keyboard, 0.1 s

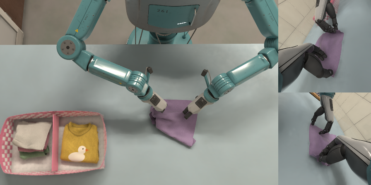R 78 1230 235, 1 100 0, 77 0 -64, 0, tips 15 35 126, 21 49 125, 6 48 126. L 232 1245 227, -1 100 2, 73 0 69, 48, tips 15 -15 124, 22 -79 126, 4 -78 126. Base. Camera 2042, 0 97 23, 100 0 0

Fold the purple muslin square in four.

L> f1
